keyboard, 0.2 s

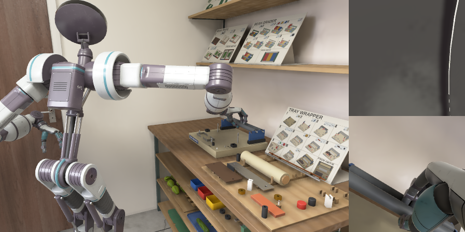R 422 453 1586, 45 88 17, 83 -48 30, 20, tips 22 38 153, 30 78 154, 6 79 154. L -773 553 1471, 17 89 -43, -98 19 2, 93, tips 21 -1 153, 30 -115 154, 6 -115 154. Base. Camera 1397, -1 24 97, 100 2 0

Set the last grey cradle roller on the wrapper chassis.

R> f4 x15
